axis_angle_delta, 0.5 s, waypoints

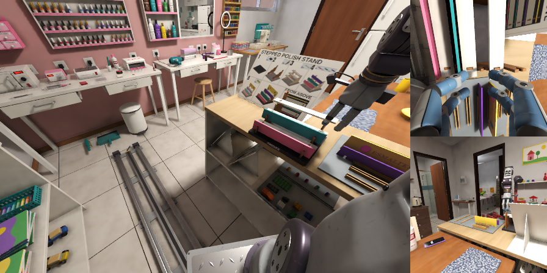R 649 -310 149, 22 -20 -95, 49 -82 29, 36, tips 18 -26 147, 18 26 147, -18 26 147, -18 -26 147. Base. Camera 333 178 407, 75 -11 -66, -14 -99 0

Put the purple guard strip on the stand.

position: -10.7 -10.8 -3.6; rotation: 0.63 0.77 -0.08 15.7; thumb: 0.0 0.0 0.0; index: 0.0 -0.1 0.1; middle: 0.0 0.0 0.1; ring: 0.0 0.0 0.0
base: 0.0 0.0 0.0
